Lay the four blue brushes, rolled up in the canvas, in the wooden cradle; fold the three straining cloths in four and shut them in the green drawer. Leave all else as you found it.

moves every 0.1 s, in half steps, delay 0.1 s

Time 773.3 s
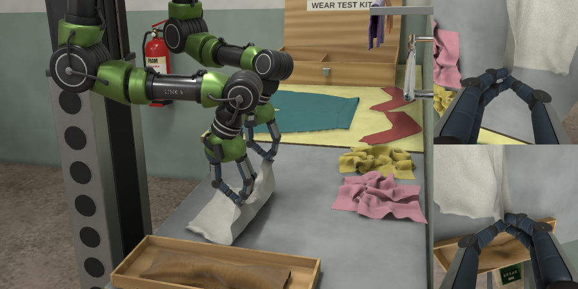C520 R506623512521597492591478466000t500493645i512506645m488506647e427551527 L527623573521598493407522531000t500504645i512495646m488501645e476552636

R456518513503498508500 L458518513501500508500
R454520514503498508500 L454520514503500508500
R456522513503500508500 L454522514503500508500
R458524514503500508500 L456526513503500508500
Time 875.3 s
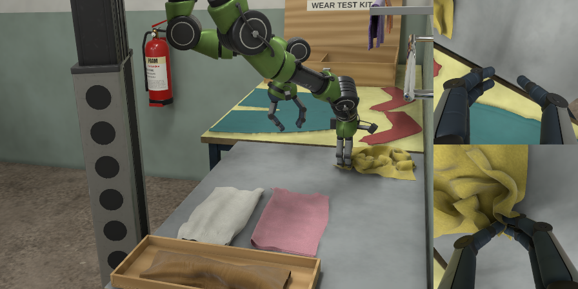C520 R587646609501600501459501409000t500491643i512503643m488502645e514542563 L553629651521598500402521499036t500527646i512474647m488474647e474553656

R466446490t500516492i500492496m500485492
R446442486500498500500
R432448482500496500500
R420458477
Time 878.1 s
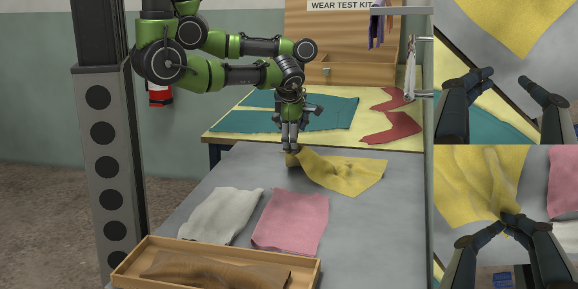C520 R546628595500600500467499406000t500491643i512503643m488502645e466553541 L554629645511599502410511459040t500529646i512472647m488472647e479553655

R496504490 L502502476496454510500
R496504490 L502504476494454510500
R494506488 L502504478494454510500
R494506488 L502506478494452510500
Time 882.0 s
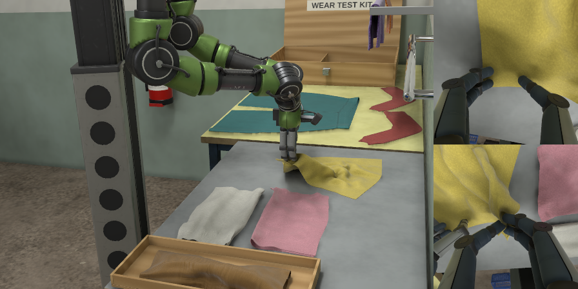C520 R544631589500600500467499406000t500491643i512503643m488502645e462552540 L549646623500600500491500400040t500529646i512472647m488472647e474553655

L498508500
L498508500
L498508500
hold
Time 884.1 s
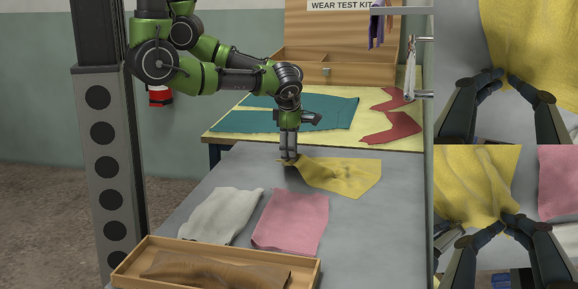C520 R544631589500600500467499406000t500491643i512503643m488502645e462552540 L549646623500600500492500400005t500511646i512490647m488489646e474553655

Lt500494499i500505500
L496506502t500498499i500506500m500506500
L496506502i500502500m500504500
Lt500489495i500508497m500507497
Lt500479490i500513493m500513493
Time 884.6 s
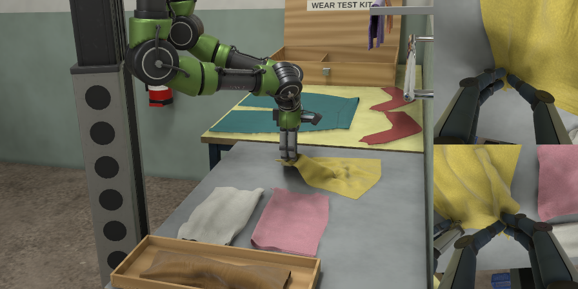C520 R544631589500600500467499406000t500491643i512503643m488502645e462552540 L549646623500600500492500400002t500511647i512492648m488491647e474553655

Lt500474486i500518491m500517491
L494504500t500478488
hold
hold
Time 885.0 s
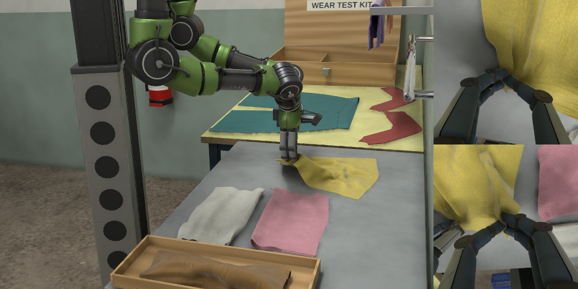C520 R544631589500600500467499406000t500491643i512503643m488502645e462552540 L549646623500600500492500400000t500506645i512495646m488492646e475553655

hold
R498496502 L498490506
R496494506 L502474512
R494490512 L506454524
R490488518 L510438532500502500500
R484488528 L506434544500510500500
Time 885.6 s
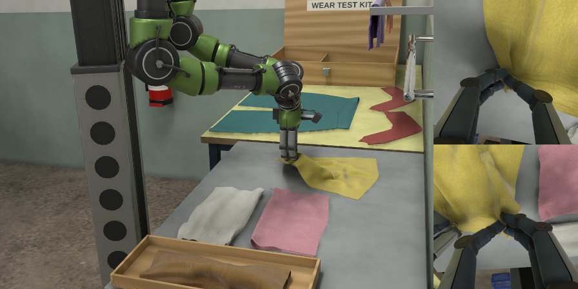C520 R544631590500600500467499406000t500491643i512503643m488502645e462552540 L550643625500600500492500400000t500505644i512495646m488492646e473553656

R476490538 L504438554500520500500
R464494546502500498500 L496450564500532500500
R452498552 L486462568500536500500
R438504550 L466478562500530500500
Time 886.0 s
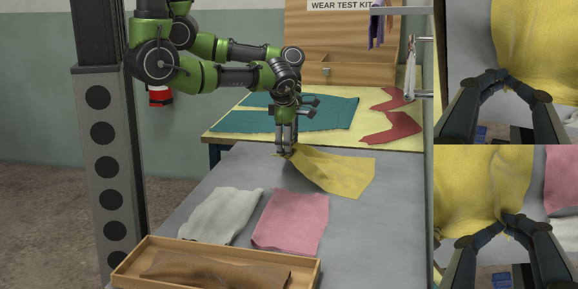C520 R541629595500600500467500406000t500491643i512503643m488502645e462552539 L551634632500600500483500401000t500505644i512495646m488492646e471553656

R430510546 L450492552500520500500
R424516537 L434506542502512500500
R422520533 L426514533502508500500
R420524529 L422522529
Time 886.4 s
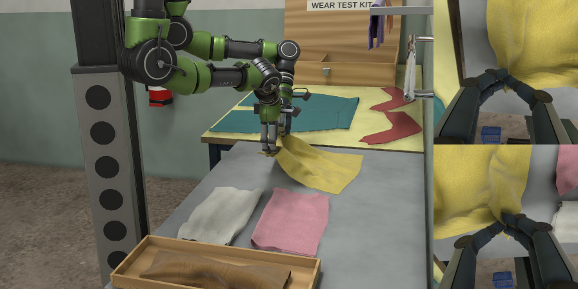C520 R531630602501600500467500406000t500491643i512503643m488502645e460551534 L545631641500600499470499405000t500505644i512495646m488492646e466553655

R422528527 L422528527502504502500
R424534525 L426534527
R428538523 L428538525
R434540522 L434540524
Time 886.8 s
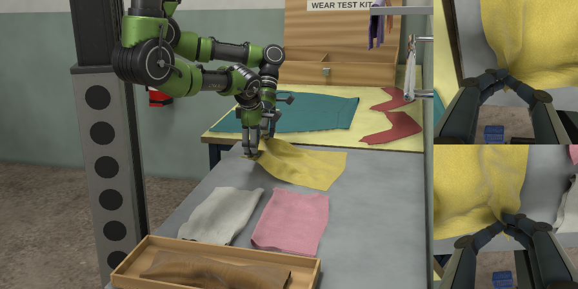C520 R519635607501600500467500406000t500491643i512503643m488502645e459550529 L532635646500600500467500406000t500505644i512495646m488492646e457552654

R442538520 L442540520
R454534516 L454532514
R466526512 L466526510
R480516508 L480514506
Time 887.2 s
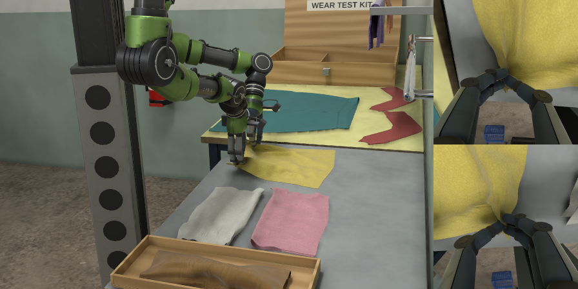C520 R510641610501600500467500406000t500491643i512503643m488502645e462550526 L523641649500600500467500406000t500505644i512495646m488492646e451551652

L490508504
hold
R498500500
hold
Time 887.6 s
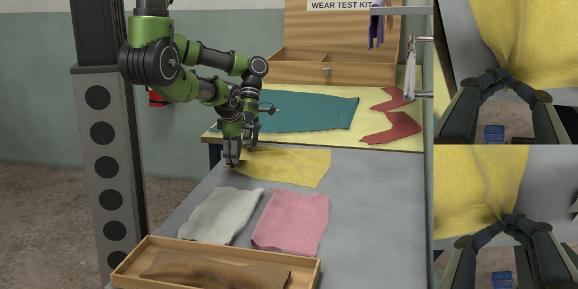C520 R507643611500600500467500406000t500491643i512503643m488502645e463550526 L520643650500600500467500406000t500505644i512495646m488492646e450550651

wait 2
R498502494t500513494i500495498m500488494 L500500504t500484491i500511494m500513494
R496504490t500499499i500508501m500504499 L502502508t500500497i500497498m500499498
R494504486t500484502i500522503m500522501 L504502514t500514500i500484500m500484500
R494504484t500478503i500526503m500527501 L506502514t500521502i500478502m500480501
R494502484t500481502 L506500516t500524502i500478502m500480501
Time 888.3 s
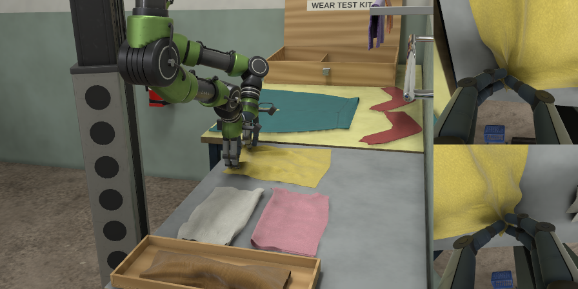C520 R507644610500600500467500406005t500487643i512511644m488508645e463550525 L521644651500600500467500406001t500508643i512491645m488489645e451550651

R494502482t500490501 L506500516t500515501i500487501m500489501
R492500484 L504500516t500507500
R492500484t500499500 L504500516m500499500
R492500484 L504500516
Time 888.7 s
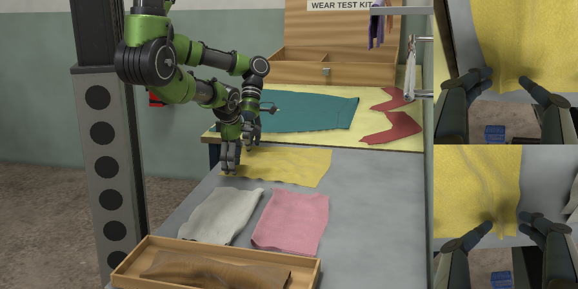C520 R506644607500600500467501406043t500469645i512530646m488529646e461550524 L522644654500600500467500406043t500531645i512471647m488470647e453551650

R494500482 L506500516
L504500512
hold
R498498498
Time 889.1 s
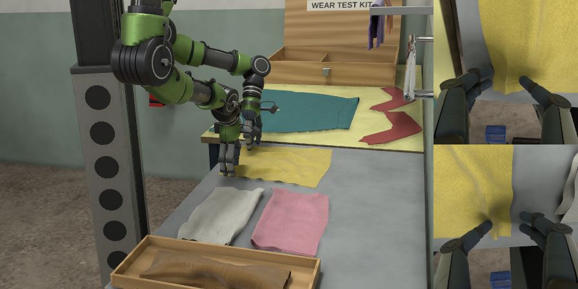C520 R505644605500600500467501406044t500469645i512530646m488530646e460549522 L523644656500600500467500406044t500531645i512470647m488470647e454551650

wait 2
R498500500
R500490498 L502488500
R502470494 L506470502
R508456490498494500500 L514456502500506498500
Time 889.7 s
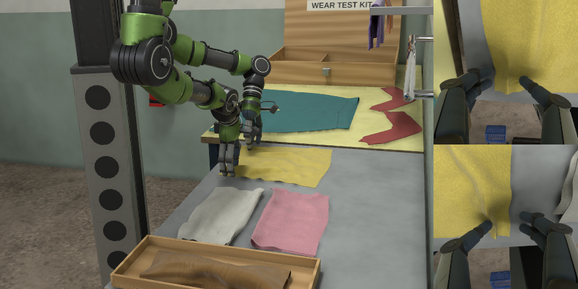C520 R505644604500600500467501406044t500469645i512530646m488530646e460549521 L523644657500600500467500406044t500531645i512470647m488470647e454551650

R514456486498482500500 L522458502500518496500
R520466486498470498500 L526468500502530496500
R522478488498460498500 L526480498504540494500
R524486492498454496500 L526488496506544494500
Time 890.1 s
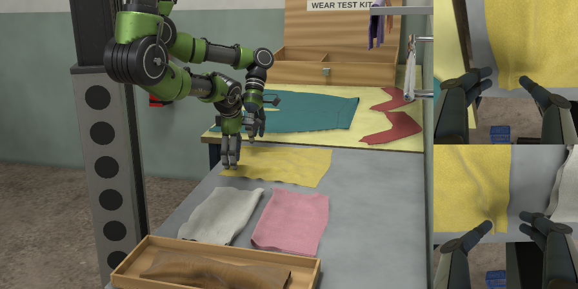C520 R507637602501600499474500404044t500469645i512530646m488530646e457548520 L526638657501600501460501408044t500531645i512470647m488470647e455551651

R526492492496452496500 L526492496506548494500
R526494492498452496500 L526494494506548494500
R526496492498452498500 L528496494506548494500
R526496490498452498500 L528496494506548494500
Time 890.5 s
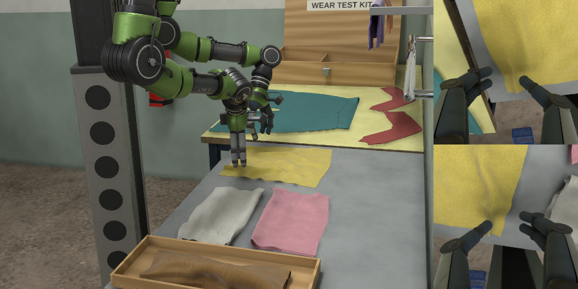C520 R511636601503600498499498400044t500469645i512530646m488530646e455549524 L530636656505600503439505421044t500531645i512470647m488470647e458552653

R528496492496452498500 L528498494506548494500
R526498490496452496500 L528498494506548494500
R526500490496452496500 L528500494504548494500
R524500490498452498500 L526500494504548496500
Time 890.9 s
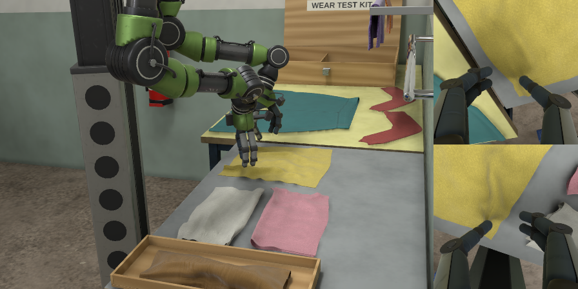C520 R515635600505600498525497403044t500469645i512530646m488530646e456550530 L535636656509599504421510440044t500531645i512470647m488470647e462552655

R524502492498452500500 L526500496502548498500
R522504492498452502500 L524502496502548502500
R522506492498452504500 L522504496502546506500
R522506492500452504500 L524504494502546508500
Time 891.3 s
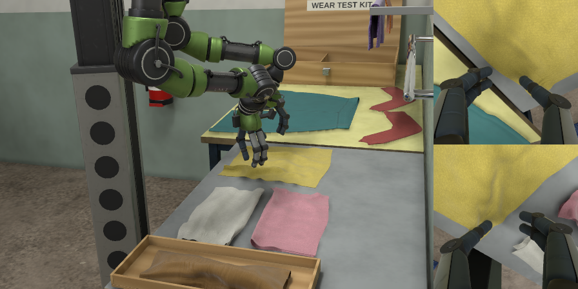C520 R519635598506600498549496413044t500469645i512530646m488530646e460551534 L539636655512599503408512463044t500531645i512470647m488470647e467553655

R520508494500452504500 L522506494502546508500
R520508494500452504500 L524506494500548508500
R520510494500452506500 L522506496500548508500
R520508492500452506500 L522506496500548510500
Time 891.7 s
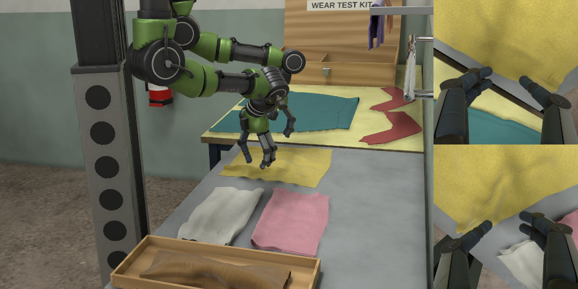C520 R523637597504600500570497429044t500469645i512530646m488530646e465552539 L543637654508600501401508488044t500531645i512470647m488470647e474553656

R520508492500452506500 L522506496502548508500
R518508494498454504500 L520506494502546508500
R516508494498458504500 L518506494500542508500
R514508496498464502500 L516504496500536506500
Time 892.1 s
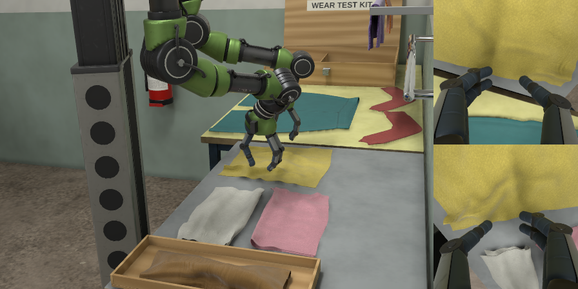C520 R526638596501600500587499450044t500469645i512530646m488530646e472553544 L547638654504600500401504514044t500531645i512470647m488470647e481553655

R512506496500472502500 L512504498500528506500
R506504498500482502500 L508502498500520504500
R502500498500490502500
L500500498
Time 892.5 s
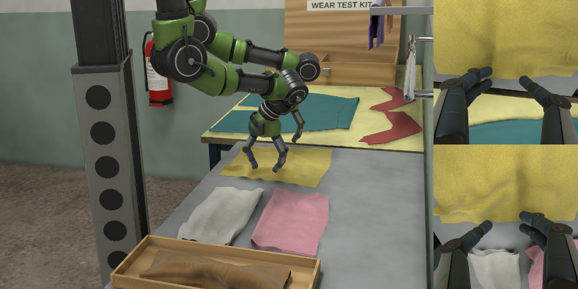C520 R528640596500600500594500466044t500469645i512530646m488530646e476553547 L549639653500600499405500531044t500531645i512470647m488470647e485552655

hold
hold
R498504498 L498504500
R500510498 L500510502502500498500
R500518496 L500518502
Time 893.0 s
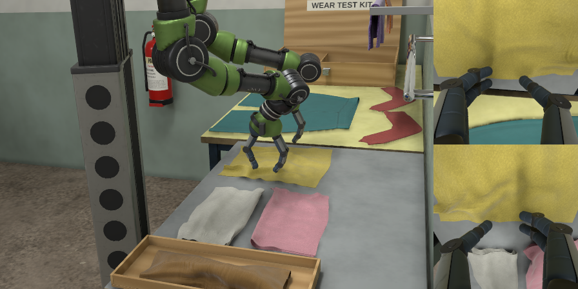C520 R528640596499600500595501467044t500469645i512530646m488530646e477553547 L549639653500600499406500533044t500531645i512470647m488470647e486552654

R500522496500500498500 L500522504502498498500
R500524496 L500524502
R500522498 L500522502
R500518500 L498518500
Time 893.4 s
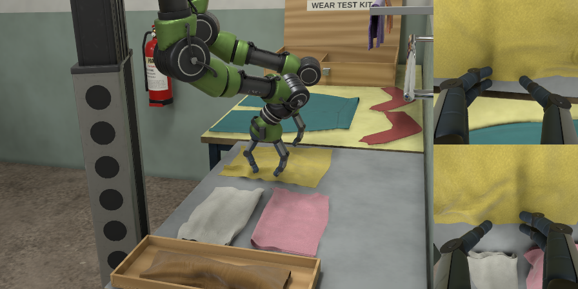C520 R529643595500600500595500467044t500469645i512530646m488530646e478553548 L550643653500600500405500533044t500531645i512470647m488470647e487552654

R500512500 L498514500
R498508500 L498508500
hold
hold
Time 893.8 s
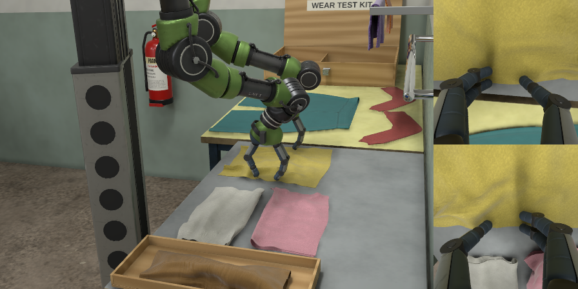C520 R529645595500600500595500467044t500469645i512530646m488530646e479553548 L550645653500600500405500532044t500531645i512470647m488470647e489552654

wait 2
R498500498 L498500500
R498504498 L498504500
R498506498 L498506500
R498508500 L498508500
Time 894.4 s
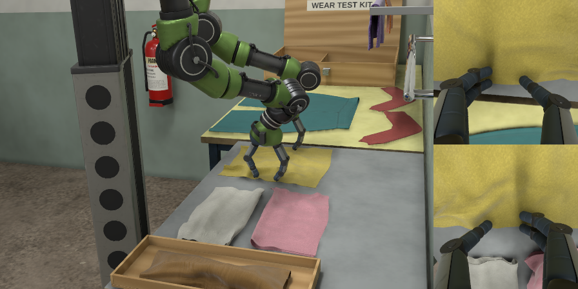C520 R529646595500600500595500467044t500469645i512530646m488530646e479553548 L550646654500600500405500532044t500531645i512470647m488470647e489552654

R498506500 L498506500
R498506500 L498506500
Ri500500501
Rm500500501
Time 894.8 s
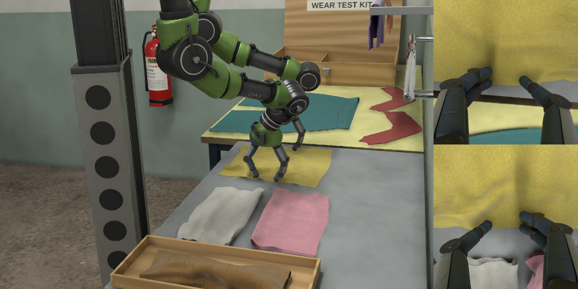C520 R529646595500600500595500467044t500469645i512530646m488530646e479553549 L550646654500600500405500532044t500531645i512470647m488470646e489551654

Rt500500501
hold
Rm500501501
hold
Rt500505500i500496500m500496500 Lt500496500i500504500m500504500
R498506500i500495500m500495500 Li500505500m500505500
R498504500500500502500t500505500i500495500m500495500 Lt500495500
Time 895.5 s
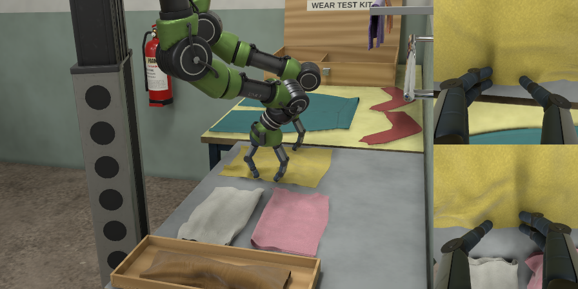C520 R529646595500600500595500467041t500471646i512529647m488528647e479553549 L550646654500600500405500532041t500530645i512471646m488472646e490551654

Rt500505500i500495500m500495500 L498504500t500496500i500505500m500505500
Rt500505500i500495500m500495500 Lt500496500i500505500m500504500
Rt500505500i500495500m500495500 Lt500496500m500504500
Rt500505500i500495500m500495500 Lt500496500i500504500m500504500
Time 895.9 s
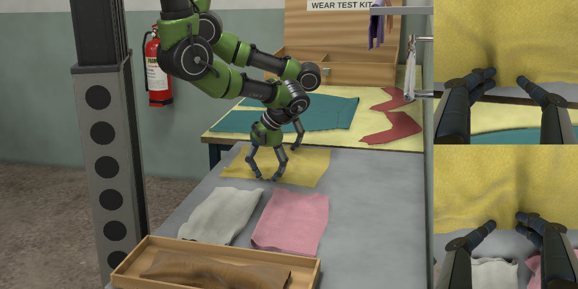C520 R529646595499600500595501467029t500476645i512523646m488523646e480553549 L550646654500600500405500532032t500526645i512477646m488477646e490552654

Rt500505500i500495500m500496500 Lt500496500i500504500m500504500
Rt500505500i500496500m500496500 Lt500496500i500504500m500504500
Rt500505500i500496500m500496500 Li500504500m500504500
Rt500505500i500496500m500496500 Lt500496501i500504501m500504501
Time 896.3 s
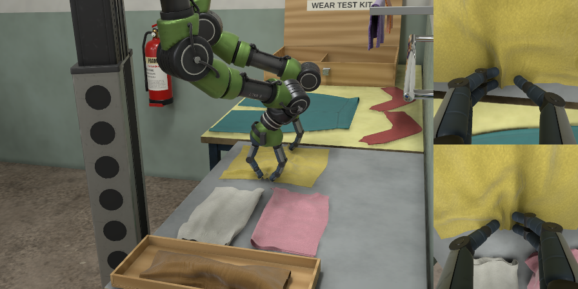C520 R529646595499600500595501467018t500482645i512518646m488518646e480553549 L550646654500600500405500532023t500521645i512481646m488481646e490552654

Rt500504500i500496500m500496500 Li500504501m500504501
Rt500504500i500496500m500496500 L498506500t500496500i500504500m500504500
Rt500504500i500496500m500496500 L498506500t500495500i500505500m500505500
R498504500t500504501i500496501m500496501 Lt500495500i500505500m500505500
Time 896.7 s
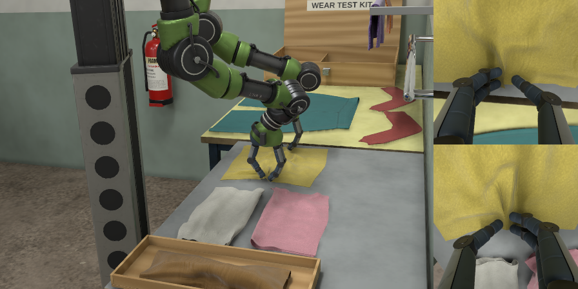C520 R529646595499600500594501467008t500488645i512514646m488513646e480553549 L550646654500600500405500532014t500518645i512486647m488486647e490552654

Rt500504501i500496501m500496501 Li500505500m500505500
Rt500504500i500496500m500496500 L498504500t500496500i500505500m500505500
Rt500501500i500494500m500494500 Lt500496500i500505500m500505500
Ri500494500m500494500 Lt500496500i500505500m500506500
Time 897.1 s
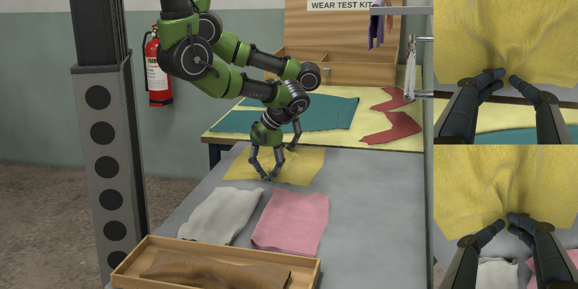C520 R529646595499600500595501467002t500491646i512510647m488510647e480553549 L550646654500600500405500532005t500513645i512491647m488490647e490551654

Ri500494500m500494500 Lt500501500i500506500m500506500
Ri500493499m500493499 Lt500501500i500506499m500501499
R496504498t500501499i500493499m500498499 Lt500499500i500502499m500503499
Rt500510495i500492496m500492496 Lt500490496i500507496m500509496
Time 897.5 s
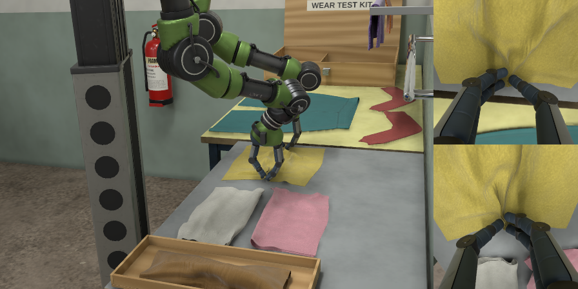C520 R529646595499600500594501467000t500489646i512506648m488505647e480553549 L550646653501600500405500532003t500514645i512495647m488492647e490551654

Rt500519491i500487493m500487493 Lt500483492i500513493m500515493
Rt500524487i500483490m500482490 Lt500478489i500517491m500518491
R498502500t500523488m500483491 Lt500480490
hold
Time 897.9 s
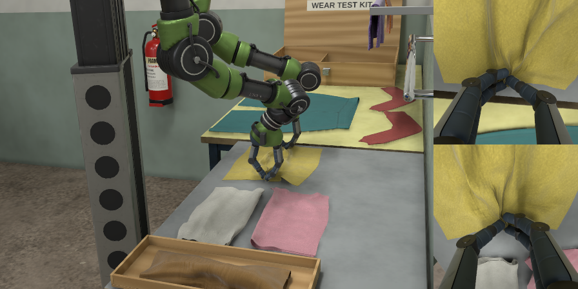C520 R529646595499600500594501467000t500491645i512504646m488504646e480553549 L550646654500600500405500532000t500508643i512496646m488496646e489552654

hold
hold
hold
hold
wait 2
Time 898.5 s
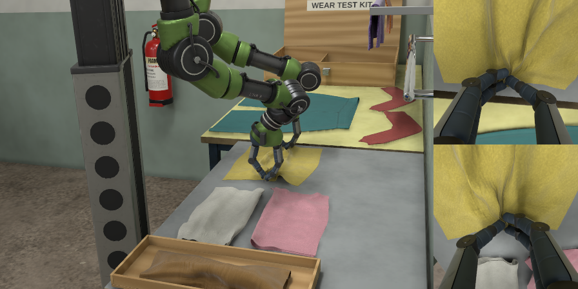C520 R529646595499600500594501467000t500491645i512504646m488504646e480553549 L550646654501600500405500532000t500508643i512496646m488496646e490552654

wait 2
R498490500500500498500 L496492500
R498476498500500496500 L496480500500502498500
R500458498500500494500 L498460498498502496500
R500444496498500490500 L500444498498502494500t500483491
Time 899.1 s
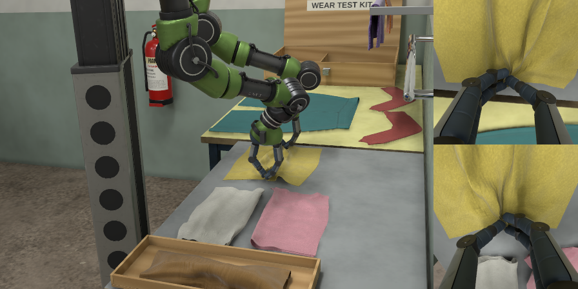C520 R529644595500600500594500467000t500492645i512504646m488504646e479553548 L550645654501600500406501533000t500508643i512497646m488496646e489552654

R502436494496500484500 L500436496494500488500
R500432492492500480500 L502432496492500482500
R502432492492500476500 L502432496492500478500
R504432494490500476500 L504432496492500476500
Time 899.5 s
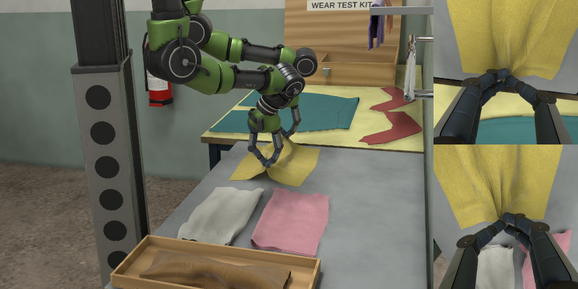C520 R529635594508600498594491467000t500492645i512504646m488504646e473553545 L550635653508600497406508533000t500508643i512497646m488496646e482553655

R504434492492500476500 L504432496492500476500
R506432492492500476500 L504432494492500476500
R504432492492500478500 L504432494492500478500
R504432492492500480500 L504432494492500480500
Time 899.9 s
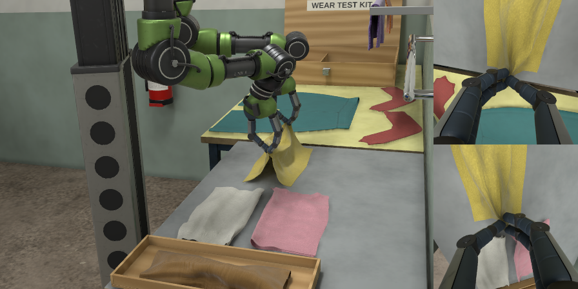C520 R531624593522597493592477468000t500492645i512504646m488504646e467553540 L552624652520598493408522532000t500508643i512497646m488496645e472553656

R504432492492500480500 L504432494492500480500
R504434492494500482500 L506434494494500482500
R504438492494500482500 L504438494494500482500
R504444494494500484500 L504444496494500484500
